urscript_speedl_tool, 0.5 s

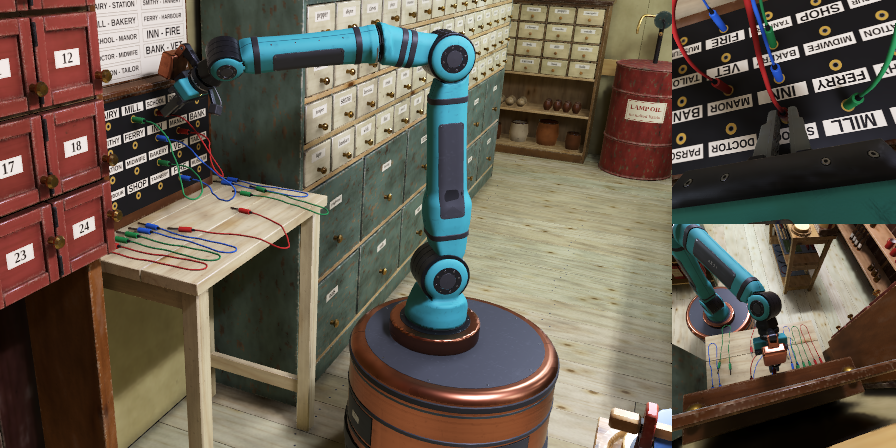R -409 403 1778, -69 65 31, -41 0 -91, 13. Camera 678, 1 36 93, 100 -4 0

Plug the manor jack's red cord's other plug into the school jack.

speedl(in_tool([-0.005, 0.000, 0.006, 0.00, 0.00, 0.00]), a=5)
rq_move(255)
